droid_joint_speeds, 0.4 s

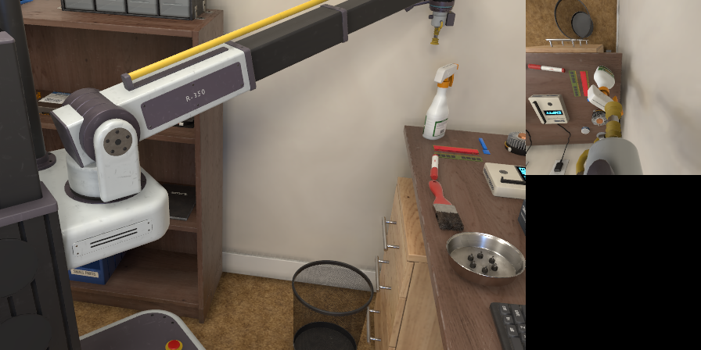R joints 0 103 265 290 1 -100 31, 1069 7 1013, 5 1 -100, 51 86 3, 40. Torso joints 476. Camera -267 -952 1393, 53 70 -47, 81 -59 4

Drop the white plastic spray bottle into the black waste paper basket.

[0.06, -0.01, 0.018, 0.018, -0.01, -0.05, -0.07, 0.00, 0.000]
